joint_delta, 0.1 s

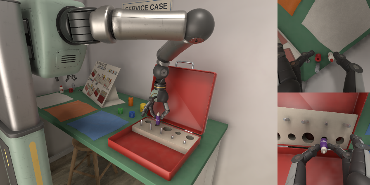R joints 97 65 -121 121 -67 -9 44, 401 -331 90, 0 0 -100, -16 99 0, 17, tips 0 -18 145, 23 77 145, 0 16 146, -23 77 145. L joints 117 91 -127 105 -81 -4 54, 368 547 136, -1 1 -100, -65 76 1, 52, tips 0 36 145, 23 -103 129, 0 -34 146, -23 -103 129. Torso joints 772. Base. Camera -305 -747 481, 75 58 -31, 62 -78 2

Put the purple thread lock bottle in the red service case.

R496497500500503498502485t500509497i500500500m500487495r500500500 L500500500500500500500501t500500500i500500500m500499500r500500500 B500500500
